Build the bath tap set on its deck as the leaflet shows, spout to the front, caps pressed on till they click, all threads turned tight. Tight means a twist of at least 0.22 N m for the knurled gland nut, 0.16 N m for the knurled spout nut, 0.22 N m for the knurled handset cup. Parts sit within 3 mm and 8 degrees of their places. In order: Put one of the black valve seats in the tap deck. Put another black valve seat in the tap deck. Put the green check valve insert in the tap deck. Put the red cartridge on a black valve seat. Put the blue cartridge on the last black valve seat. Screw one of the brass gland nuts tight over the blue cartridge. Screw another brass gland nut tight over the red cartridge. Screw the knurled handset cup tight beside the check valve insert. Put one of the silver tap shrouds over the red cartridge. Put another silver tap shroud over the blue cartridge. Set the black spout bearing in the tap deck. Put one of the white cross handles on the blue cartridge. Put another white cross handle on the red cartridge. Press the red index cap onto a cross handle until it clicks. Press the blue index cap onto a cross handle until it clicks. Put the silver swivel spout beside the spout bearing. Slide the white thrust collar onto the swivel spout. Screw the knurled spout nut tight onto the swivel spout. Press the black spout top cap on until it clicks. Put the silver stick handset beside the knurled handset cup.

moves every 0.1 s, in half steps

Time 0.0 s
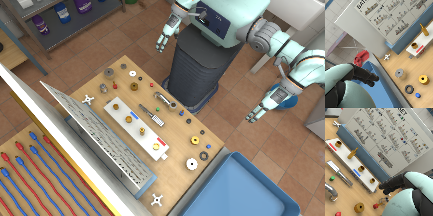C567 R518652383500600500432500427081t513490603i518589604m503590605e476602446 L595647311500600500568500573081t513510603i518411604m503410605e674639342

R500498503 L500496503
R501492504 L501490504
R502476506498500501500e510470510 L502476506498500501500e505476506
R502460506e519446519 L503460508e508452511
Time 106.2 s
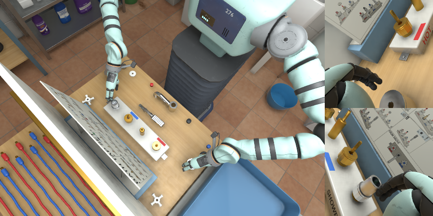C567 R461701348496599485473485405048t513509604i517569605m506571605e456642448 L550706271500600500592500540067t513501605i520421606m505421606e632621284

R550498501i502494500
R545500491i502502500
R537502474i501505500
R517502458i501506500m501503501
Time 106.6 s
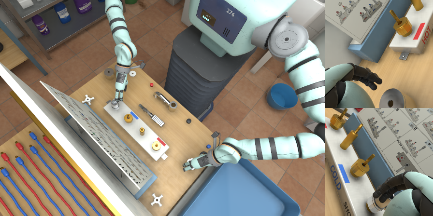C567 R471701345496599485474485405046t513509604i520566605m505568605e458647445 L551706271500600500592500540067t513501605i520421606m505421606e632621284

R491500455m501503501
R472498463501498499500m500501500
R466500480504492499500
R469500494510486499500
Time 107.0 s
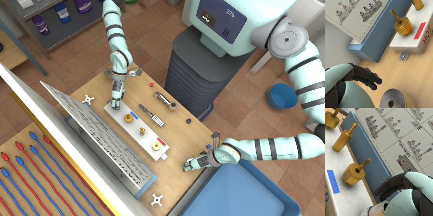C567 R467701337497599487477487404048t513509604i520570605m506571605e457645437 L551706270500600500592500540067t513501605i520421606m505421606e632621284

R476512496513484499500
R483524492513482499500
R493530493511482497500
R499528499511484497500
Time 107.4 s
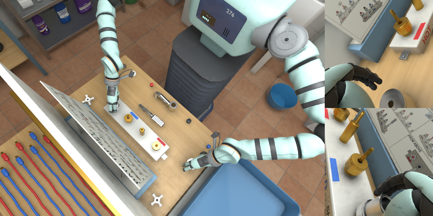C567 R463706335500600497490497401048t513509604i520570605m506571605e456640430 L551706271500600500592500540067t513501605i520421606m505421606e632621284

R500516503
hold
R500498503500500500500
hold
hold
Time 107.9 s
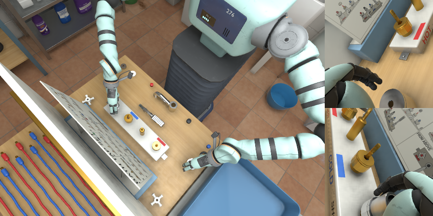C567 R463708335500600500494500400048t513509604i520570605m506571605e456639428 L551706271500600500592500540067t513501605i520421606m505421606e632621284

R500500503500496500500t500503500i500497500m500497500
R500498503500490500500t500505500i500495500m500495500
R500498503500490500500t500505500i500495500e497486486
R500498503500490500500t500505500i500495500m500495500
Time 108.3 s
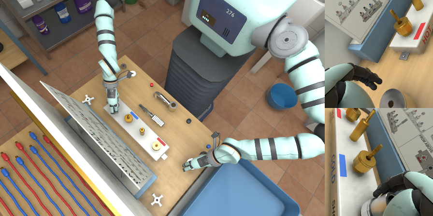C567 R463708335500600500499500400041t513513604i520566605m506567605e455637427 L551706271500600500592500540067t513501605i520421606m505421606e632621284

R500498503500492500500t500504500i500495500m500495500
R499498501500494500500t500504500i500495500m500495500
Rt499504500i500495500m500495500
R500498503500506500500t499504500i500495500m500495500
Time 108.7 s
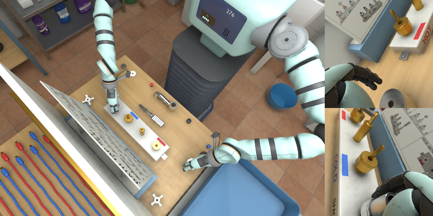C567 R463708335500600500504500400032t513516605i520560605m506562605e455636426 L551706271500600500592500540067t513501605i520421606m505421606e632621284

R501500504500532500500t499499500i500495500m499500500
R500500503500556500500t500501500i500499500m500499500
R499500501500566500500t502514497i499494498m500492497
R499498501499570501500t503528491i498488496m500485495
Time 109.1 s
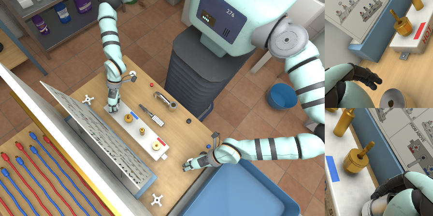C567 R463708335501600501469501405030t512518604i520558605m505562606e457642428 L551706271500600500592500540067t513501605i520421606m505421606e632621284

R497498503499572501500t504535486i498483494m499482493
R496498501500570500500m499482493
R496498501500570500500i497482494m499481493
R497498503499570501500t503533486
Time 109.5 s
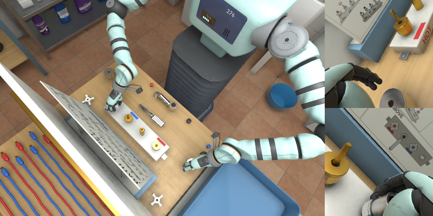C567 R463708335501600500425501434026t513520604i521556605m506560605e463652423 L551706270500600500592500540067t513501605i520421606m505421606e632621284

R497498503501570501500
R496498504501568501500e542528446
R497498506501568501500t503531487i497485495m499483493
R497498506501564501500t502528490i498487496m499485494
